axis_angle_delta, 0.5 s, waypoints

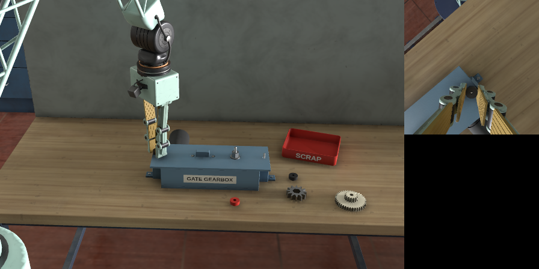R 550 -341 102, 0 0 -100, 74 67 1, 25. Base. Camera -731 -521 884, 87 3 -50, 4 -100 1

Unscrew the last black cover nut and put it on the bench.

position: 0.2 0.0 0.0; rotation: -0.01 0.01 1.00 46.9; gripper: 1.6
base: 0.0 0.0 0.0
